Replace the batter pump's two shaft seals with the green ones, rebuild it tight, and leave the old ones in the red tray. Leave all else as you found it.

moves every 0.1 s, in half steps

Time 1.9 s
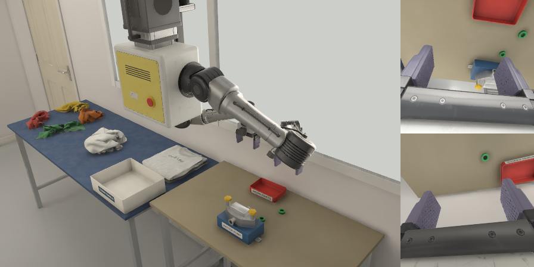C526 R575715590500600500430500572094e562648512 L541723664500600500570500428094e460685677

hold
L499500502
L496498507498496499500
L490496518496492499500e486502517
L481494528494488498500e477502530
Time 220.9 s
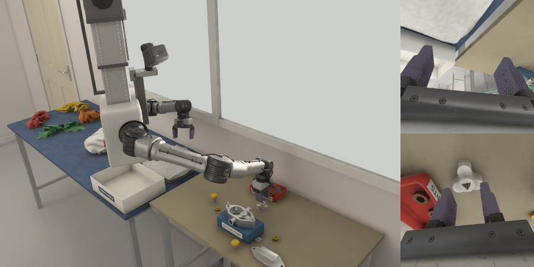C526 R554777624500600500428500431039e501698571 L456746733495594466592491461094e401725802

hold
R501508498
R500516500
R500526500
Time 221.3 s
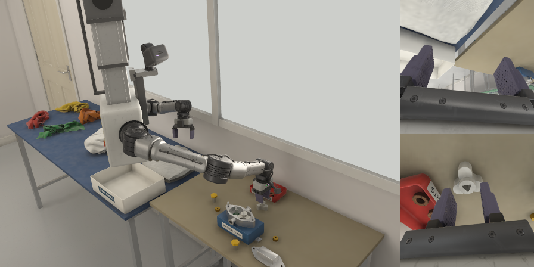C526 R554778624500600500428500431039e501699571 L456746733495594466592491461094e401725802

R500530500
R500528500
R500522500
hold
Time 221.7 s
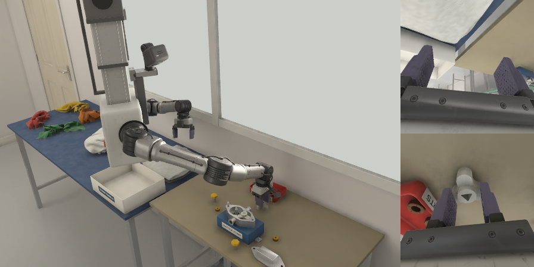C526 R554784624500600500428500431039e501702573 L456746733495594466592491461094e401725802

hold
hold
R500500500500500500476
hold
hold
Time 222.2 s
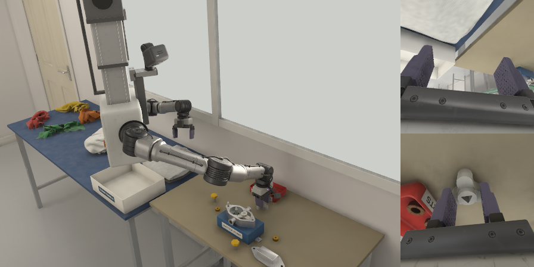C526 R554784624500600500428500431035e501703573 L456746733495594466592491461094e401725802

hold
hold
hold
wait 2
R499484502
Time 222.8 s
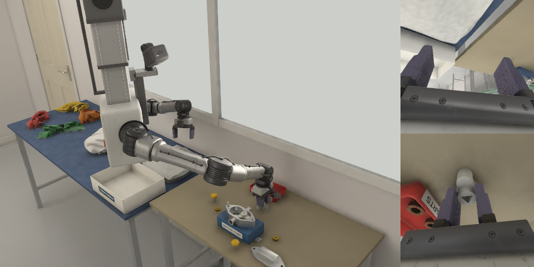C526 R554784624500600500428500431026e501703573 L456746733495594466592491461094e401725802

R498466499
R495438493
R486422483
R464418465e481448439
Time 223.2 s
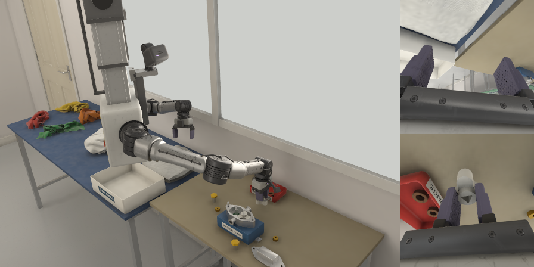C526 R553773623500600500428501431026e499697568 L456746733495594466592491461094e401725802

R444424445
R427434428
R418444417
R415450415
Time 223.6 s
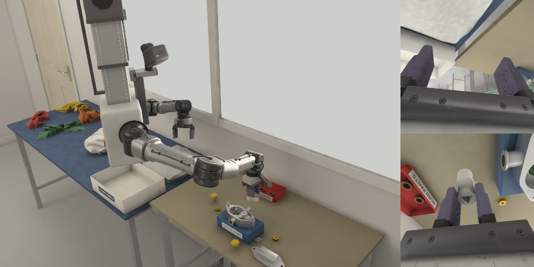C526 R541761611501600500428501431026e489688549 L456746733495594466592491461094e401725802

R415452415
R418462420499500502500
R426476427
R451504453
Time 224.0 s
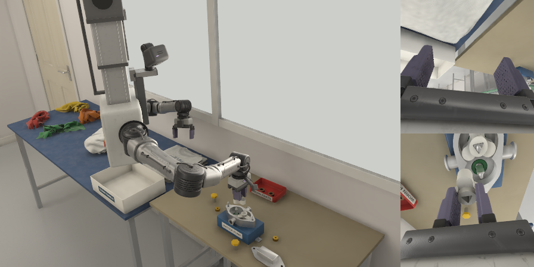C526 R522751593500600500428500431026e472685532 L456746733495594466592491461094e401725802

R478524479
R495522496e500502500
Re503496503
R501500498
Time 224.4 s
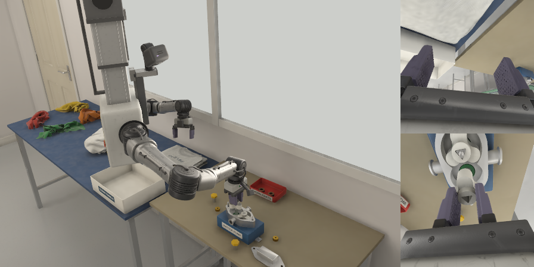C526 R520755590500600500428500431026e470685530 L456746733495594466592491461094e401725802

hold
hold
hold
R500502500
R500506500
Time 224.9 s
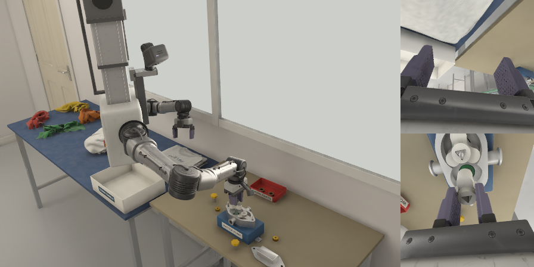C526 R520755590500600500428500431026e470685530 L456746733495594466592491461094e401725802

R500510500
R500512500
R500512500
R500512500
